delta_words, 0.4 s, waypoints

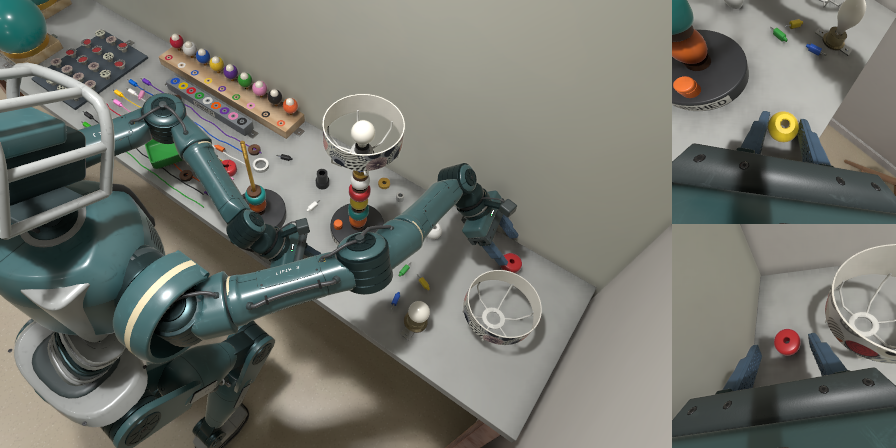R 367 961 536, 62 71 -33, -46 -1 -89, 66. L -37 1002 499, 70 71 -10, -14 0 -99, 40. Base. Camera 1026, 0 85 53, 100 1 0

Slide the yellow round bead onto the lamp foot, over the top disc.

L up 13 close 7 B500500500
